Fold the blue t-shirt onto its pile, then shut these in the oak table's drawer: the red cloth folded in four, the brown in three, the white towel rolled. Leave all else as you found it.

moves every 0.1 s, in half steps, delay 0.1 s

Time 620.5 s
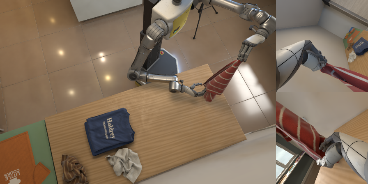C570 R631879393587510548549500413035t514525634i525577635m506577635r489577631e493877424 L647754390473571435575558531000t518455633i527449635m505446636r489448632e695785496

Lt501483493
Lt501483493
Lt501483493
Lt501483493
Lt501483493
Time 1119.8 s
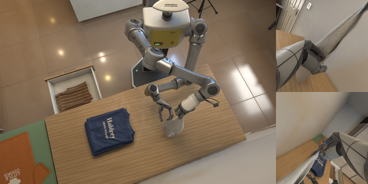C570 R561783315471594482421466450000t520557630i529560636m506549631r489552632e522748387 L548848320489527404401500511025t515470634i525428635m506428635r489428632e598864408

Rt501519489 L503506504498510502500e514518516
Rt501519489 L503504504498512502500
Rt501519489 L503506504498512500500
Rt501519489 L503506504498512500500
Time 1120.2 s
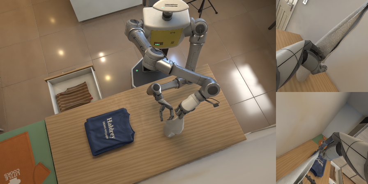C570 R562783315471594482421466450000t520557630i529560636m506549631r489552632e522748387 L549850321480526406402500521025t515470634i525428635m506428635r489428632e603869412

Rt501519489 L503506504498510500500
Rt501519489 L503506504498510500500
Rt501519489 L504504502498510502500
Rt501519489
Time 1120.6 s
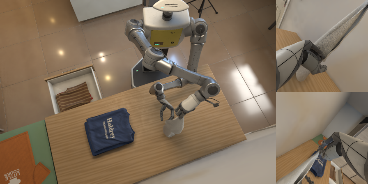C570 R562783315471594482421465450000t520557630i529560636m506549631r489552632e522748387 L549851321473525407404500527025t515470634i525428635m506428635r489428632e607870413

Rt501519489 L500498502498502500500
Rt501519489
Rt501519489
Rt501519489
Rt501519489
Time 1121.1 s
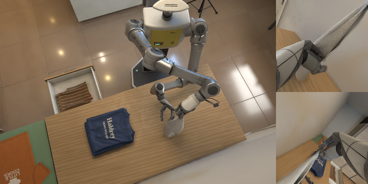C570 R562783315471594482421465450000t520557630i529560636m506549631r489552632e522748387 L549851321472524407404500529025t515470634i525428635m506428635r489428632e608871414

Rt501519489 L498498500
Rt501519489
Rt501519489 L500494502
Rt501519489 L500492504
Rt501519489 L500490502
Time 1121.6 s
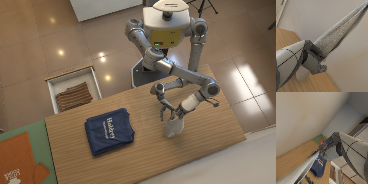C570 R562783315471594482421465450000t520557630i529560636m506549631r489552632e522748387 L549851321472524407404500529025t515470634i525428635m506428635r489428632e608870414

Rt501519489 L498490502
Rt501519489 L498490502
Rt501519489 L500490502
Rt501519489 L500490502
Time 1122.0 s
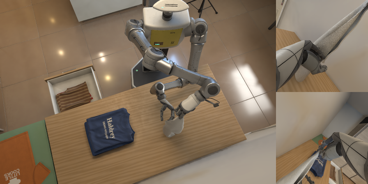C570 R562783315471594482421465450000t520557630i529560636m506549631r489552632e522748387 L549849321472524407404500529025t515470634i525428635m506428635r489428632e608870413

Rt501519489 L498490502
Rt501519489 L498490504
Rt501519489 L500490504
Rt501519489 L500494502
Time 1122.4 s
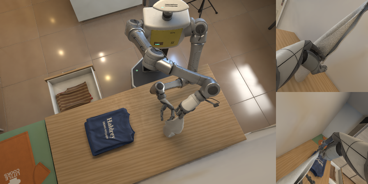C570 R562783315471594482421465450000t520557630i529560636m506549631r489552632e522748387 L549847321472524407404500529025t515470634i525428635m506428635r489428632e607870413

Rt501519489
Rt501519489
Rt501519489
Rt501519489
Rt501519489
Rt501519489
Rt501519489
Rt501519489
R502500502t501519489 L499498506t500501500i500499500m500499500r500499500
R510502499t501519489e522508505 L502496514504498498500
R519506496500498500500t501519489e531508508 L507494523506496499500
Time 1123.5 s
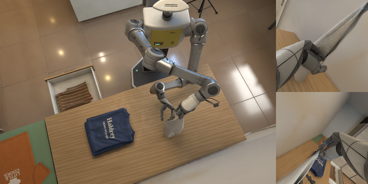C570 R562783315471594482421466450000t520557630i529560636m506549631r489552632e524748388 L549847322472525407404500529026t515470634i525428635m506428635r489427632e607870413

R523504495500496500500t501519489e535510508 L509492525506494499500
R525506495500496500500t501519489e535514508 L507494525506494499500
R523506493498496500500t501519489e535516508 L505494525506496497500
R521506492t501519489e537518508 L507494523506496497500
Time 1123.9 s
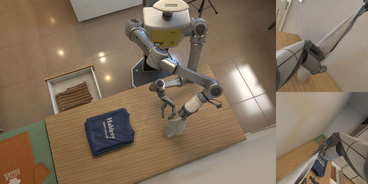C570 R567785313471594482422466448000t520557630i529560636m506549631r489552632e529749389 L551846326475529408403500526027t515471634i525428635m507427635r489427632e606870414

R521506494500496498500t501519489e537516508 L507494523506496499500
R519510494t501519489e529518510 L505498523508494499500t500501500i500499500m500499500r500499500
R508518501t501519489 L503512523510494497500
R496526503500498498500t501519489 L500524518510494497500
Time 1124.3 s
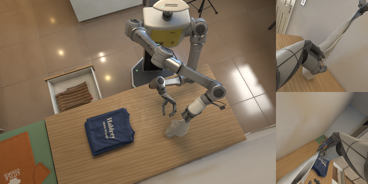C570 R572787311472594481423466446000t520557630i529560636m506549631r489552632e536751392 L553846331479534409403500523027t515471634i525427635m507427635r489427632e605871415

R489532505t501519489 L498530518510494497500e491506507
R489532507500498496500t501519489 L498532518512494497500e489508511
R493532507502498496500t501519489 L500530518512494497500e480512520
R493530507t501519489 L500528518510494497500
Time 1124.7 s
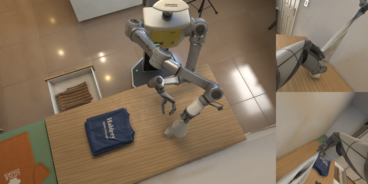C570 R571794311474595481423467445000t520557630i529560636m506549631r489552632e532752390 L553853335483543411402500518029t515472634i525427635m507426635r489426632e603874418

R487530509502500496500t501519489 L498524514508496499500
R483532508t501519489 L497520508506496499500
R481530506502498498500t501519489e486496496 L495520505504498498500
R483530508502498498500t501519489e492490501 L495520507504498498500
